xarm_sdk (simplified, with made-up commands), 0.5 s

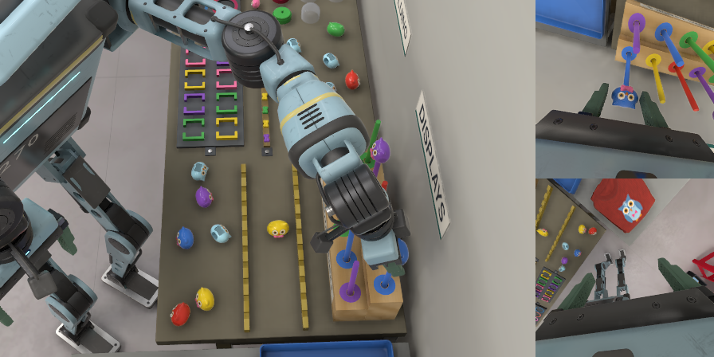R 371 -224 397, 0 0 -100, 0 -100 0, 110. L 728 161 230, 33 24 -91, -60 80 0, 55. Camera 810 -339 1206, -29 44 -85, 83 56 0
right.set_servo_cartesian([370.5, -223.7, 397.2, -179.9, 0.0, 0.0])
right.set_gripper_position(850)
left.set_servo_cartesian([728.5, 161.5, 229.9, -179.9, 24.0, -142.8])
left.set_gripper_position(425)

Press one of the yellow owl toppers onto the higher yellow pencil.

right.set_servo_cartesian([370.1, -223.5, 397.1, -179.9, 0.0, -0.1])
left.set_servo_cartesian([647.5, 106.8, 209.1, -179.3, 21.0, -139.1])
